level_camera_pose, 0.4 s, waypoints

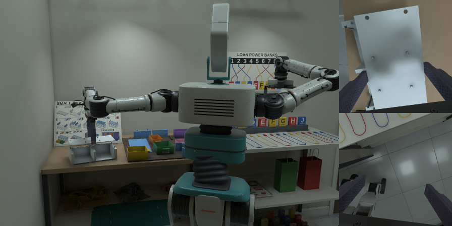R 605 278 1599, 0 100 0, 96 0 -26, 128. L -429 449 1576, 1 100 0, -39 0 92, 119. Base. Camera 1416, 0 19 98, 100 -1 0
R651569650500600500596500474128 L393612644501600500461500592119 B500500500

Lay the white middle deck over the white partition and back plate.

L392613644500600500459500591109
